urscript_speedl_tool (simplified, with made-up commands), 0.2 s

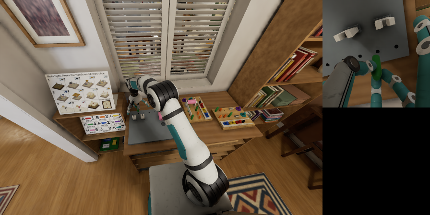R -193 699 618, 0 100 1, -48 0 88, 11, tips 0 -13 145, 90 -29 145, 8 11 146, -8 11 146, -91 -29 144. Base. Head -8 48. Camera 809, 1 75 66, 100 -2 0

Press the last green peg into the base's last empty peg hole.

speedl(in_tool([-0.116, -0.055, -0.172, 0.00, -0.01, 0.04]), a=5)
rq_move(212)
set_thumb([0.000, 0.000, 0.000])
set_index([-0.005, -0.002, 0.002])
set_middle([0.000, 0.000, 0.000])
set_ring([0.000, 0.000, 0.000])
set_little([0.005, 0.001, 0.003])
set_base([0.000, 0.000, 0.00])
set_head([0.00, 0.00])
